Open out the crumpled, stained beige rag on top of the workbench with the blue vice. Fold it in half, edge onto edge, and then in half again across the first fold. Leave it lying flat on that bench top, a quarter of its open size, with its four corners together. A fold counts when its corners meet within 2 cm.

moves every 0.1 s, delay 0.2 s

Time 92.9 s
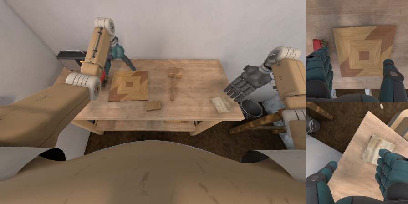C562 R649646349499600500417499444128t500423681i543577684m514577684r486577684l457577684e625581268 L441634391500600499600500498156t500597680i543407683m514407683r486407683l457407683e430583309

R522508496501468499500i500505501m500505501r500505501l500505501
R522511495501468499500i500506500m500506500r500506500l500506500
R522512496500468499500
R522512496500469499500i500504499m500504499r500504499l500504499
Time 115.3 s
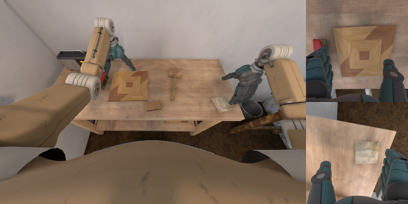C562 R627637346500600502513502401156t500404681i543593684m514593684r486593684l457593684e625586262 L441634391500600499600500498156t500597680i543407683m514407683r486407683l457407683e431583309

R499498498
hold
hold
L498499498
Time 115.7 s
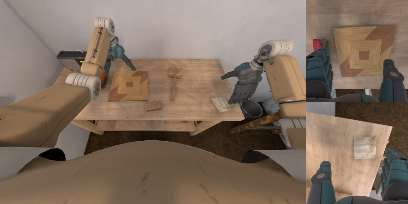C562 R624634344500600500512500401156t500404681i543593684m514593684r486593684l457593684e625586263 L441634391500600499600500498156t500597680i543407683m514407683r486407683l457407683e431583309

hold
hold
R499498499
hold
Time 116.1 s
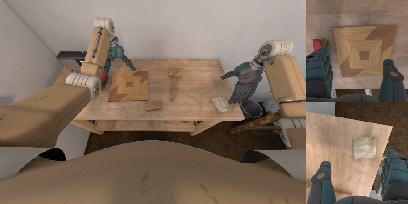C562 R624634344499600500512500401156t500404681i543593684m514593684r486593684l457593684e625586263 L441634390500600499600500498156t500597680i543407683m514407683r486407683l457407683e431583309

hold
hold
hold
hold
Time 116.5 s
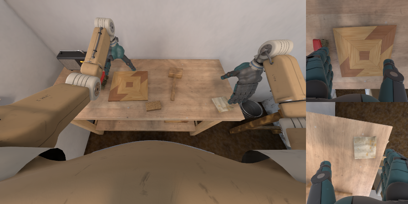C562 R624634345499600500512500401156t500404681i543593684m514593684r486593684l457593684e624586263 L441634390500600499600500498156t500597680i543407683m514407683r486407683l457407683e431583309

hold
hold
hold
hold
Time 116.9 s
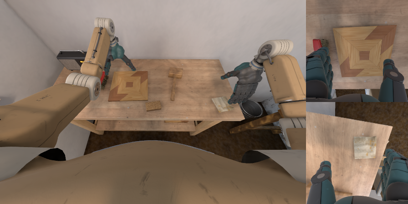C562 R624634345499600500512500401156t500404681i543593684m514593684r486593684l457593684e624586263 L441634390500600499600500498156t500597680i543407683m514407683r486407683l457407683e431583309

done
